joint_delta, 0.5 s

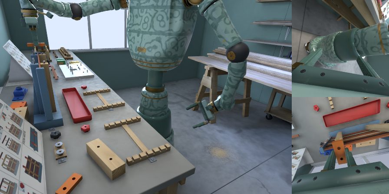R joints 64 45 -50 74 112 -129 -94, 525 -380 1128, -1 0 -100, 36 93 -1, 29. L joints 1 46 -111 57 -112 -62 38, -6 276 738, 30 -72 -62, -45 -68 58, 110. Torso joints 500. Base. Camera 898 647 1258, -72 -58 -39, -64 77 4

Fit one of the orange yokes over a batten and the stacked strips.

R485491508485473523470471 L500500500499500499501500 B500500500
